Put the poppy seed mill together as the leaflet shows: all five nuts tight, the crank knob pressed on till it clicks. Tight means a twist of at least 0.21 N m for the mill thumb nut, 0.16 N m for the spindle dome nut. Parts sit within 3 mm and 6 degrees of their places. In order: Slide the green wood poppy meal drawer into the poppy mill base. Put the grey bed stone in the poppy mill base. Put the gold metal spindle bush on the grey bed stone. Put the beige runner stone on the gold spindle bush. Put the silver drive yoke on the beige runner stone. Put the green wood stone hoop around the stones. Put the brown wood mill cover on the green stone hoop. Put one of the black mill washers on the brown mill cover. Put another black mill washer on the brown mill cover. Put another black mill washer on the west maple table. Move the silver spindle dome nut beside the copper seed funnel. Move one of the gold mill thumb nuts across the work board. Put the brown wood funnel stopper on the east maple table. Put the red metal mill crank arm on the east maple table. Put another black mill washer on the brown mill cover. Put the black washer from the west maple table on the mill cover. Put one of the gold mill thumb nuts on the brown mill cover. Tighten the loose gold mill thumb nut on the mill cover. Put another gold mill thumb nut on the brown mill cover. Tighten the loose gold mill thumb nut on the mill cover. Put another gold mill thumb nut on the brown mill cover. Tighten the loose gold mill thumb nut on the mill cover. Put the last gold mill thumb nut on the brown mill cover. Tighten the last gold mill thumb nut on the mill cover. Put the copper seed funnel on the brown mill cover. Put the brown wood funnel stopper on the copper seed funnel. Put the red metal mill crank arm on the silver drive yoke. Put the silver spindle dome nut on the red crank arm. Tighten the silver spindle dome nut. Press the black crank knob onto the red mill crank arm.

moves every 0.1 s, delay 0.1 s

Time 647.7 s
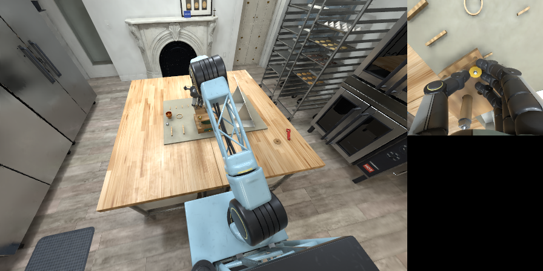C550 R486676476500600500538500593022t500477676i530509679m500522678r470510679e504562372

R500500498500516500500t500521491i500490495m500488496r500492495
R500500499500513500500t500526487i500486493m500485494r500489494
R500499500500510500500t500525488m500484494r500491496
R500499501500506500500t500525488i500486494m500482494
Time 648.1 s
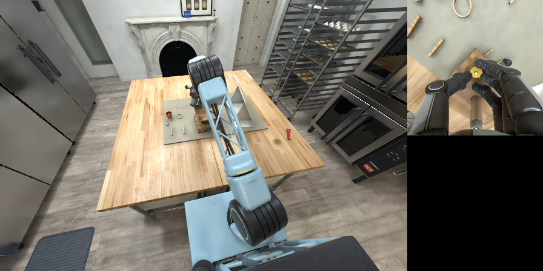C550 R486676475500600500557500582015t500482675i530507677m500521678r470502674e501561371

Ri500487494
Rm500482493
hold
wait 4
R500498501500506500500
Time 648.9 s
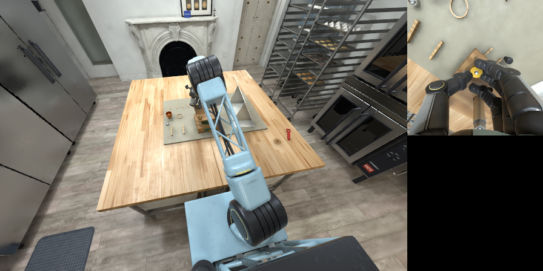C550 R486676475500600500561500579015t500483674i530506677m500521678r470496672e501561370

R500498501500513500500
R499499500500520500500
R499499500500525500500
R499498500500528500500i500490495m500480492
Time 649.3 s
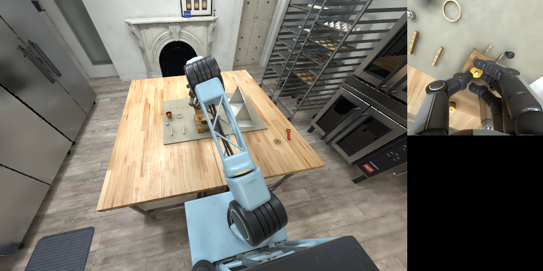C550 R485676475500600500576500565015t500484674i530505676m500522678r470496672e499562370

R499498501500528500500
R500499501500525500500t500523489i500493497m500478492
R501499503500519500500i500502501m500477491
R502499503500511500500i500504503
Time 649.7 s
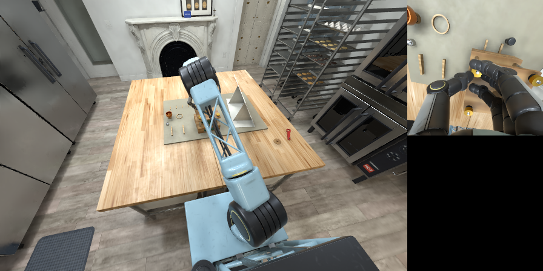C550 R484676474500600500594500533013t500485674i530496672m500522678r470496672e495563369

hold
Ri500507504m500476490
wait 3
Ri500509504m500475490
hold
hold
Rt500511495i500505503m500487496
R504499503500500500500t500499500i500500501m500499500
R504499503500499500500i500501500m500501500r500501500
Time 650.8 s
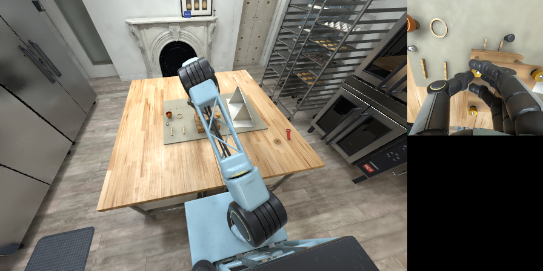C550 R484676474500600500596500528013t500486674i530495672m500522678r470496672e494563368

R503500503500498500500i500502500
R503500502500496500500t500501499i500503500r500502500
R503500502500494500500i500504501m500502500r500502500
R503500502500489500500t500498499i500509502m500505500r500506501
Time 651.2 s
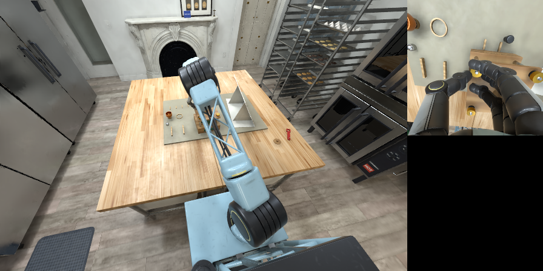C550 R485676474500600500595500531019t500481675i530495672m500523678r470497672e495563369

R503500501500482500500t500492500i500517504m500508500r500518504
R504501501500472500500t500487500i500528505m500509500r500522505
R505501501500463500500t500488501i500529506m500506500r500521505
R505501502500459500500t500495501i500533505m500502500r500514503
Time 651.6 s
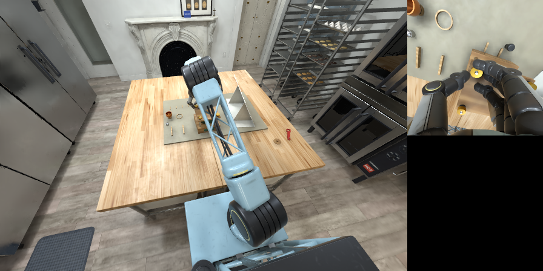C550 R485676475500600500584500555033t500474675i530508673m500531678r470512675e498562369

R503499503500459500500t500500501i500514502m500499499
R501499502500466500500t500502500i500500501m500498499
R501500502500475500500t500502500i500493500m500497500r500502500
R501500501500486500500i500494500m500497500
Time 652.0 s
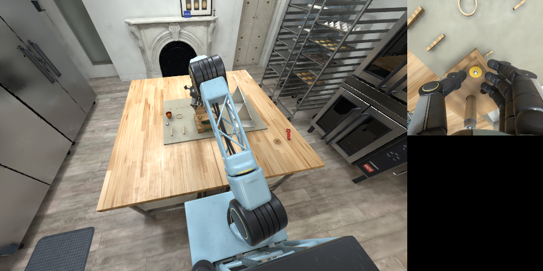C550 R486676476500600500541500591039t500470676i530533678m500532678r470526678e504561371

Rm500497500
Rm500497500
hold
hold
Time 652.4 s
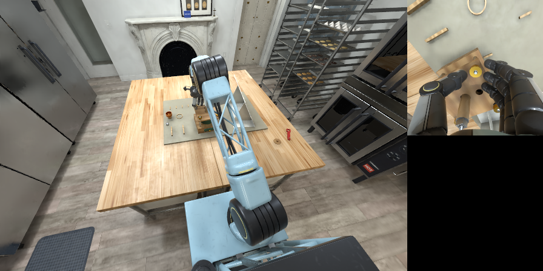C550 R487676476500600500529500596034t500471676i530528678m500528678r470527678e505561372

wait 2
Rt500503500i500496500m500497500r500497500
R500501500t500505500i500495500m500496500r500495500
Ri500494500m500496500
R500500500500501500500t500505500i500494500m500496500r500495500
Rt500505500i500494500m500496500r500495500
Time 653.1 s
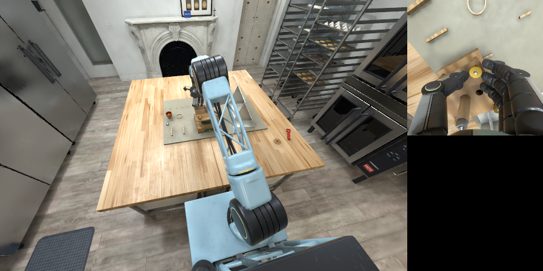C550 R487676476500600500530500595026t500475676i530522678m500524678r470523678e505561372

Ri500494500m500496500r500495500
R500500500500501500500t500501500i500494500m500495500r500495500
Rt500499500i500494500m500501500r500495500
Ri500494500m500501500r500495500
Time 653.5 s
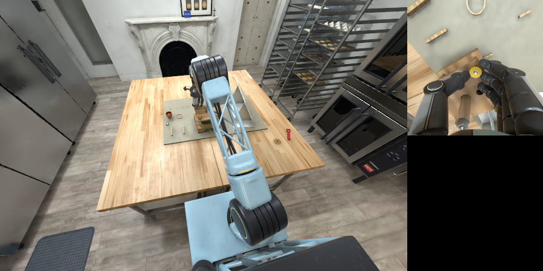C550 R486676476500600500531500595021t500477676i530515678m500521678r470517678e505561372

R500500499500501500500i500494500r500495500
R500500499500502500500i500494500r500495500
R500500499500504500500i500499499r500495500
R500500499500509500500r500495500
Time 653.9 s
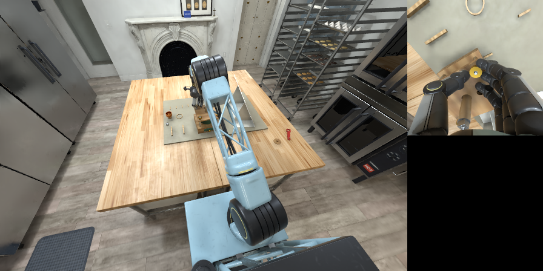C550 R486676476500600500533500594023t500476676i530510679m500522678r470511678e505561372

R500500499500513500500t500510496i500493497m500494498r500496498
R500499499500516500500t500521491i500487495m500488496r500492495
R499500498500516500500t500528487i500483493m500484494r500489494
R499499499500513500500
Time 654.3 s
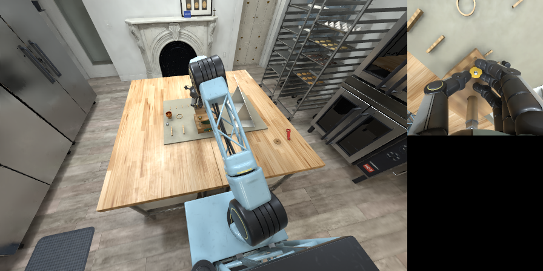C550 R486676475500600500551500586016t500481674i530507677m500520678r470503675e503561371

R500499500500510500500m500484495
R500499500500506500500t500523489m500483494
hold
hold
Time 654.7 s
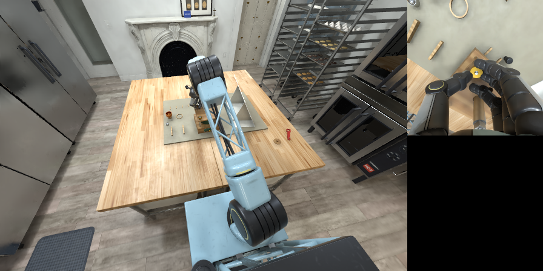C550 R486677475500600500562499579015t500483674i530506677m500521678r470497672e501561370

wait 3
R500499501500506501500
R500499500500513501500e493502499
R499499500499520500500
R498499500499525500500
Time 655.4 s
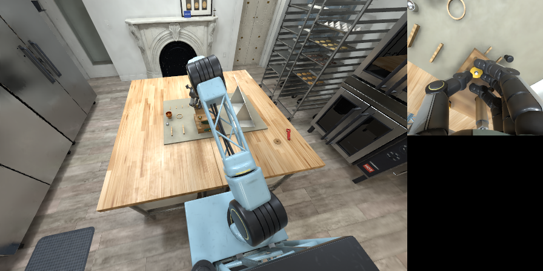C550 R486677475500600500568500573015t500483674i530505677m500521678r470497672e500561370

R499499500500528500500m500480493
R499499500500528500500i500490495
R500499501500524500500
R500499502500518500500i500502502m500479492
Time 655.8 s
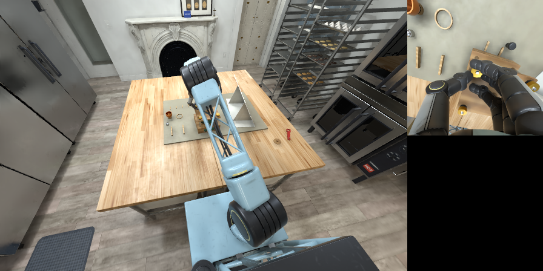C550 R485676474500600500590500544014t500484674i530496673m500522678r470497672e496563369

R501499503500511500500i500505503m500478491
hold
Ri500508504
hold
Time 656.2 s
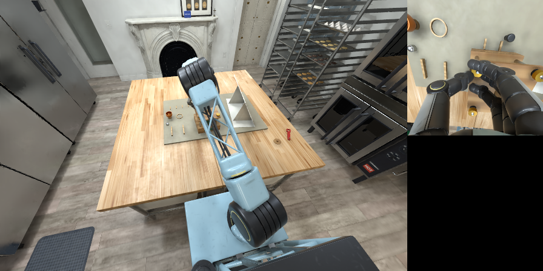C550 R484676474500600500596500528013t500486673i530493672m500522678r470497672e494563368

hold
Ri500509505m500477490
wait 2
R503499503500500500500t500510495i500505503m500488496
Rt500501500i500501500m500499500
R503499503500500500500t500499500m500501500r500501500
R503499503500499500500
R503500503500496500500t500501499i500503501m500501500r500502500
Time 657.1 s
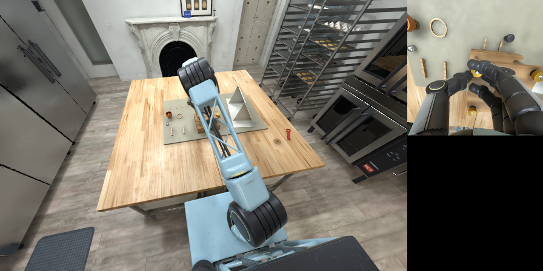C550 R484676474500600500596500528017t500483675i530493671m500523679r470497672e494563368

R502500502500493500500t500501499m500501500r500502500
R503500501500488500500t500498499i500508502m500505500r500506501
R503500501500482500500t500491500i500521505m500508500r500518504
R504500502500472500500t500486501i500533506m500509500r500522505
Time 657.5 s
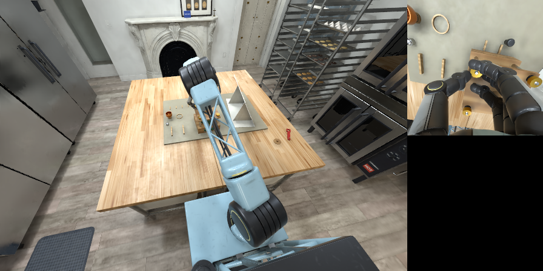C550 R485676474500600500591500541023t500479674i530496671m500526679r470501672e495563369

R505501502500463500500t500487501i500533506m500505500r500521505
R505501502500459500500t500494501i500532503m500501500
R503500502500459500500t500500501i500510501m500498499r500507501
R501499502500466500500t500503500i500498500r500504500
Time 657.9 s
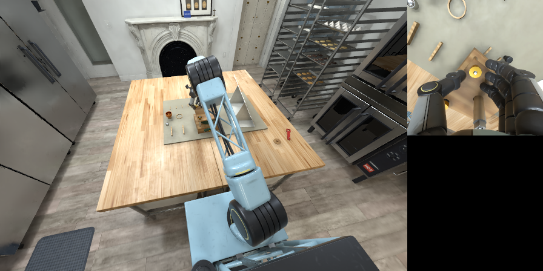C550 R486676475500600500557500582041t500468676i530534678m500532679r470524678e500562370

R502499502500475500500t500503500i500492500m500497499
R501500501500486500500m500497500
R500500500m500497500
hold
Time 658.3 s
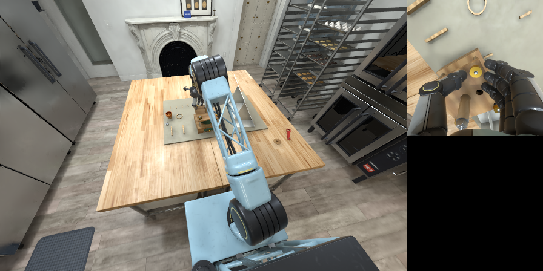C550 R486676476500600500529500596035t500470676i530528678m500529678r470527678e504561372

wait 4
Rt500503500i500498500m500497500r500497500
R501499500t500505500i500496500m500496500r500496500
R501499500500501500500m500496500r500496500
Rt500504500i500496500m500496500r500496500
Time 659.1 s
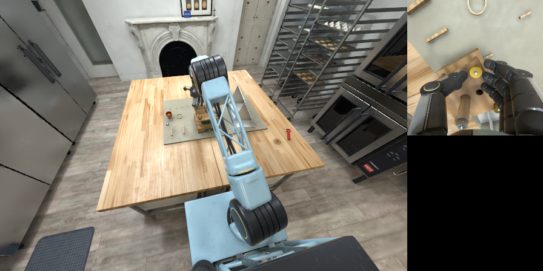C550 R487676476500600500529500596029t500473676i530525677m500525678r470525678e504561372

Rt500504500i500496500m500496500r500496500
R500500500500501500500t500504500m500496500r500496500
Rt500504500i500496500m500496500r500496500
Rt500499500m500501500r500496500
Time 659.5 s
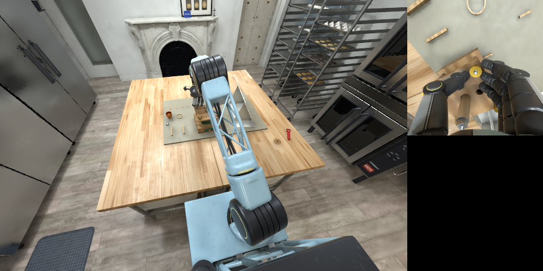C550 R487676476500600500531500595021t500477676i530521677m500521678r470520678e504561372

R500500500500501500500t500499500i500496500r500496500
Ri500496500r500496500
R500500500500502501500r500496500
R500500500500504501500i500496500r500496500
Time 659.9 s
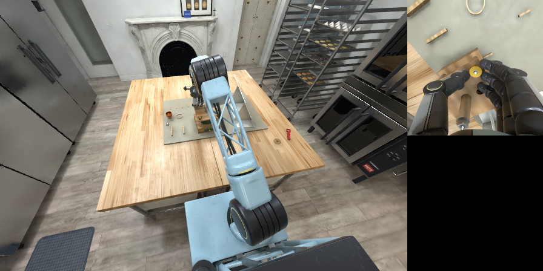C550 R487676476500600500532500595022t500477676i530517678m500522678r470516678e504561372

R500500499500509500500i500496501r500496500
R499500499500513500500r500496500
R499500499500516500500i500495500r500495500
R500500499500516500500i500494500r500496500
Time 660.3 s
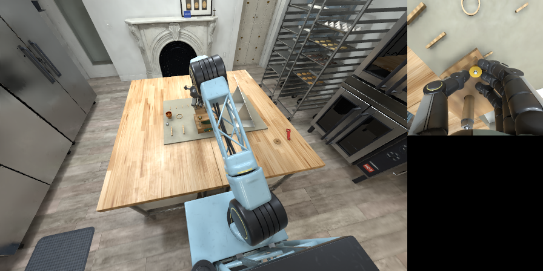C550 R486676476500600500543500590022t500477676i530513678m500522678r470511678e503561371

R499500498500514500500t500506498i500497498m500497499r500498499
R499499498500510500500t500517494i500493497m500492498r500494497
R500499499500505500500t500526488i500488493m500486495r500489494
R501499500500502500500i500488494m500486495
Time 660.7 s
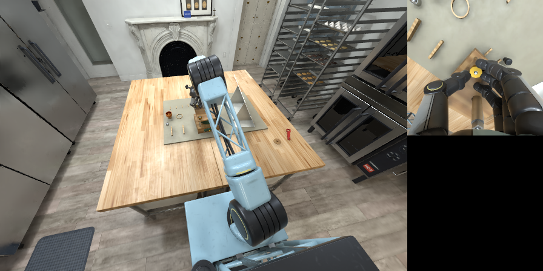C550 R486676475500600500560500580018t500480675i530509677m500521678r470506677e501561371

Rt500518492i500490496m500487496r500495498
Rt500520491i500489496m500485495r500498500
Rt500524488i500487494m500483494r500497499
Ri500487494
Rm500482494
hold
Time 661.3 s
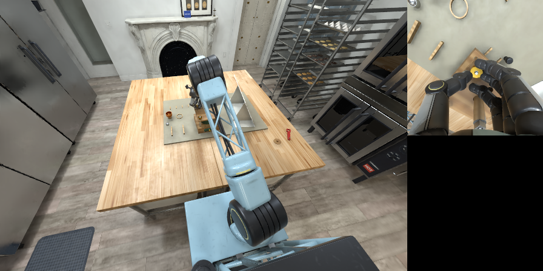C550 R486676475500600500562500579015t500482674i530507677m500521677r470495672e501561370

hold
R501499501500504500500
R501499501500508500500
R501499500500510500500
R501499500500510500500
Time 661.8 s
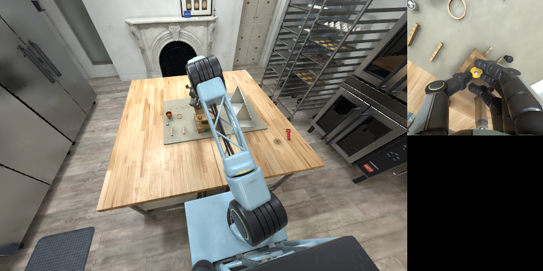C550 R486676475500600500566500575015t500482674i530506677m500521678r470495672e500561370

R501499500500507500500
Rt500524489i500490495m500481493
hold
hold
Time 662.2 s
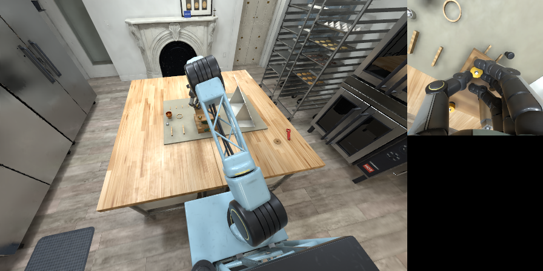C550 R486676475500600500573500569015t500483674i530506676m500521678r470495672e499561370

R502499501
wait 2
R502499501499504500500
R502499500499508500500
R501499500500509500500
R502499500500509500500
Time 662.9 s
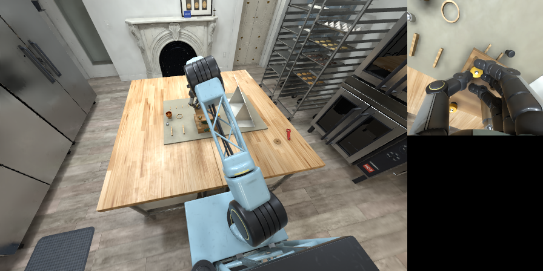C550 R486676474500600500577500564015t500483674i530505676m500522678r470495672e499562370

Rt500522489i500491496m500479492
R502499501500503500500
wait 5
Rt500511495i500496498m500489496
Rt500499500i500499500m500499500
Ri500501500m500501500r500501500
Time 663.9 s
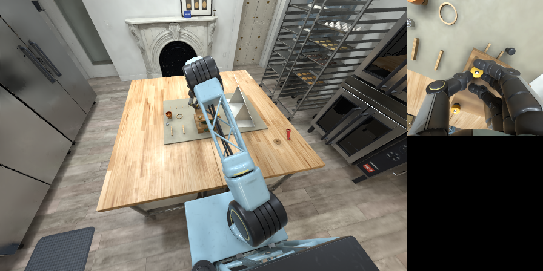C550 R485676474500600500580500560015t500484674i530505676m500522678r470495672e498562370

hold
R503499500t500501499i500502500r500502500
Rt500501499m500501500r500502500
Rt500497499i500507500m500504499r500506501
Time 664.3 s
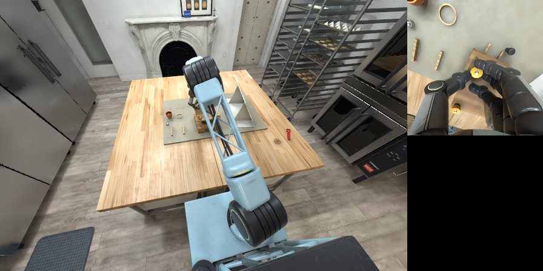C550 R485676475500600500581500559021t500480675i530505676m500524678r470496672e498562370

Rt500491500i500516501m500509500r500518504
Rt500485500i500527501m500511499r500526505
Rt500487501i500528501m500506500r500522504
Rt500495501i500514501m500501500r500516503
